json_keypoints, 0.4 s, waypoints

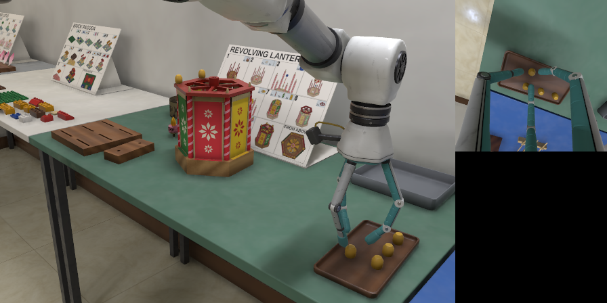R 217 -760 49, -1 0 -100, 88 -47 -1, 38, tips 0 -26 200, 22 12 199, -22 13 199. Base. Camera -459 -789 448, 87 34 -36, 37 -93 1
{"arm": {"points": [218.1, -759.5, 168.9, 191.6, -746.0, 49.0, 243.1, -773.1, 48.7], "thumb": [0.0, -25.8, 199.7], "index": [21.8, 12.4, 199.1], "middle": [-22.1, 12.8, 199.2]}, "base": [0.0, 0.0, 0.000]}

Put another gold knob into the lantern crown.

{"arm": {"points": [220.4, -759.1, 142.5, 197.9, -747.8, 22.6, 241.3, -770.7, 22.4], "thumb": [0.0, -19.8, 198.7], "index": [16.9, 9.6, 199.1], "middle": [-16.8, 9.8, 199.2]}, "base": [0.0, -0.1, 0.000]}
